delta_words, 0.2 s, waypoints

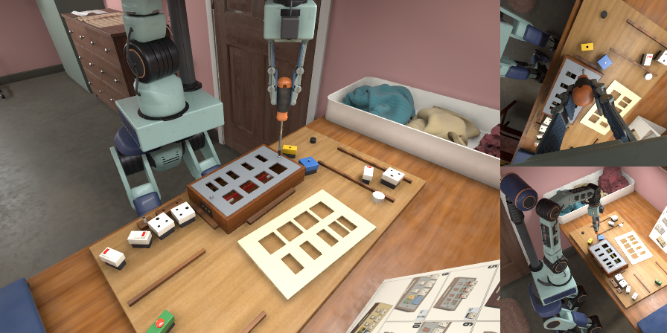R 73 256 599, 0 100 0, 100 0 -7, 30. Base. Camera 1278, -1 61 79, 100 1 0

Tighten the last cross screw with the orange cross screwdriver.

R down 2 ccw 21 close 9 B500500500
